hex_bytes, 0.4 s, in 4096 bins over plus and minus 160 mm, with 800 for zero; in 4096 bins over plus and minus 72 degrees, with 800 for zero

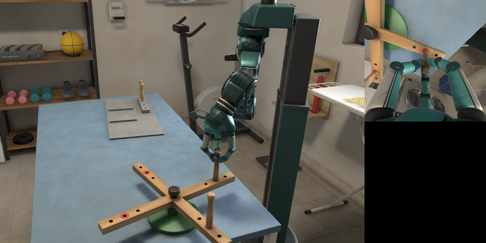R 117 510 902, 0 100 1, 90 0 45, 7, tips 0 -11 151, 11 7 151, -10 6 151. Base. Camera 673, 1 40 92, 100 -2 0

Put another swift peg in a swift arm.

56C7D6800800800800E24800800800800800800800800800800800800
